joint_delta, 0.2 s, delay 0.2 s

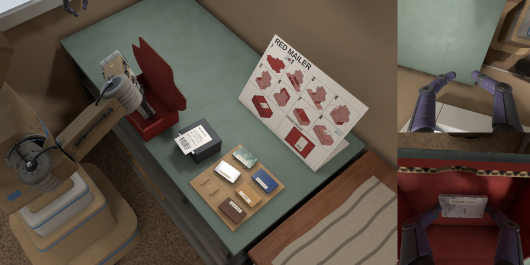R joints 106 -2 -117 79 -63 5 85, 471 -74 779, 21 0 -98, 5 100 1, 78, tips 0 -49 146, 0 45 146. L joints 136 25 -134 67 -78 44 140, 492 338 991, 8 -6 -99, -96 -26 -7, 30, tips 0 23 146, 0 -23 147. Torso joints 387. Base. Camera 60 -880 1985, 35 41 -84, 75 -66 0

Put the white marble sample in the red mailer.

R499495497491497506496516t500490500i500512500 L500500500499500500499499t500500500i500500500
